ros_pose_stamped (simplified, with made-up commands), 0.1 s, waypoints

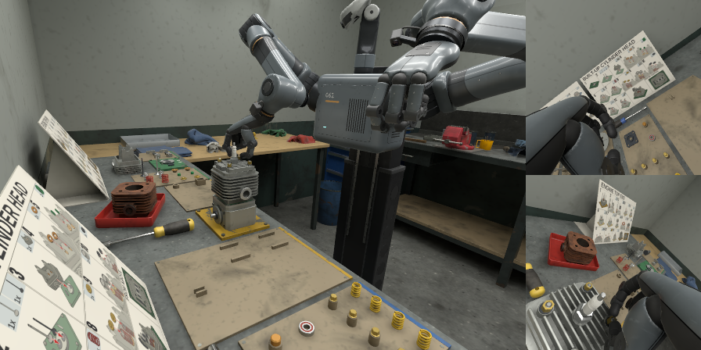R 507 -75 177, 1 -1 -100, 27 -96 1, 0, tips 17 35 106, 25 56 109, 6 45 63, -13 42 57. L 539 375 318, 0 0 -100, -100 0 0, 6, tips 17 -30 108, 25 -62 109, 6 -44 75, -13 -40 66. Base. Camera 977 584 379, -62 -73 -29, -77 64 4
right_pose: {position: {x: 0.5071, y: -0.0754, z: 0.1771}, orientation: {x: 0.991, y: 0.136, z: 0.003, w: 0.007}}
right_gripper: {position: 0.0000}
right_thumb: {thumb_x: 0.0165, thumb_y: 0.0354, thumb_z: 0.1065}
right_index: {index_x: 0.0247, index_y: 0.0558, index_z: 0.1087}
right_middle: {middle_x: 0.0056, middle_y: 0.0449, middle_z: 0.0635}
right_ring: {ring_x: -0.0135, ring_y: 0.0422, ring_z: 0.0571}
left_pose: {position: {x: 0.5391, y: 0.3745, z: 0.3177}, orientation: {x: -0.709, y: 0.705, z: 0.001, w: 0.002}}
left_gripper: {position: 0.0062}
left_thumb: {thumb_x: 0.0172, thumb_y: -0.0305, thumb_z: 0.1078}
left_index: {index_x: 0.0253, index_y: -0.0624, index_z: 0.1095}
left_middle: {middle_x: 0.0056, middle_y: -0.0439, middle_z: 0.0746}
left_ring: {ring_x: -0.0131, ring_y: -0.0401, ring_z: 0.0663}
base: {forward: 0.0000, left: 0.0000, turn_left: 0.000}

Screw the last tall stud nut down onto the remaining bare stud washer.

right_pose: {position: {x: 0.5071, y: -0.0754, z: 0.1751}, orientation: {x: 0.985, y: 0.171, z: 0.001, w: 0.003}}
right_gripper: {position: 0.0003}
right_thumb: {thumb_x: 0.0165, thumb_y: 0.0364, thumb_z: 0.1065}
right_index: {index_x: 0.0247, index_y: 0.0548, index_z: 0.1087}
right_middle: {middle_x: 0.0056, middle_y: 0.0449, middle_z: 0.0633}
right_ring: {ring_x: -0.0133, ring_y: 0.0415, ring_z: 0.0577}
left_pose: {position: {x: 0.5396, y: 0.3746, z: 0.3181}, orientation: {x: -0.713, y: 0.701, z: 0.001, w: 0.002}}
left_gripper: {position: 0.0069}
left_thumb: {thumb_x: 0.0174, thumb_y: -0.0312, thumb_z: 0.1069}
left_index: {index_x: 0.0249, index_y: -0.0616, index_z: 0.1094}
left_middle: {middle_x: 0.0056, middle_y: -0.0433, middle_z: 0.0745}
left_ring: {ring_x: -0.0133, ring_y: -0.0401, ring_z: 0.0657}
base: {forward: 0.0000, left: 0.0001, turn_left: 0.001}
